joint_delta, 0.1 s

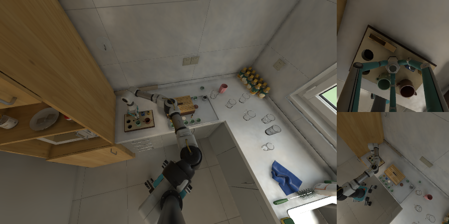R joints 80 35 -78 58 -101 89 -32, 674 -228 78, -1 0 -100, -57 -82 0, 32, tips 0 -23 199, 20 11 199, -19 11 199. Torso joints 364. Base. Head -46 59. Camera 52 -57 1074, 36 -37 -86, -72 -70 0

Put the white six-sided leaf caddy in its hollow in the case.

R495499498499498496500485t500515496i479489492m521487492 B500500500
